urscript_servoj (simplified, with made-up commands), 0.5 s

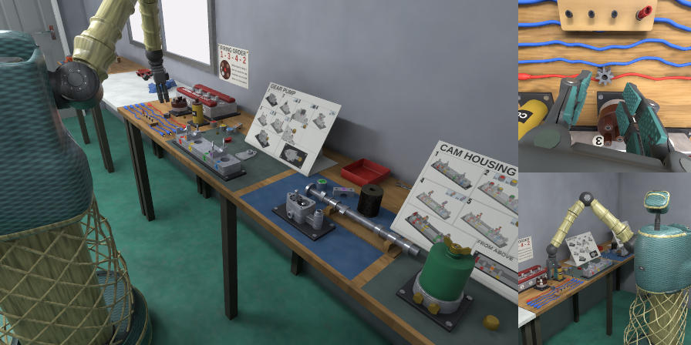R joints 147 29 -12 107 -36 -37 92, 659 -537 116, 1 -8 -100, 100 2 0, 47. Torso joints 653. Base. Camera -1126 -370 641, 80 -33 -49, -37 -93 2
servoj([2.5714, 0.5070, -0.2120, 1.8603, -0.6337, -0.6397, 1.5996])
rq_move(147)
set_torso([0.653])
set_base([0.000, 0.000, 0.0000])

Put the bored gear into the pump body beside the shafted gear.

servoj([2.4618, 0.4798, -0.2177, 1.8613, -0.6461, -0.5225, 1.6363])
set_base([0.000, 0.000, 0.0002])
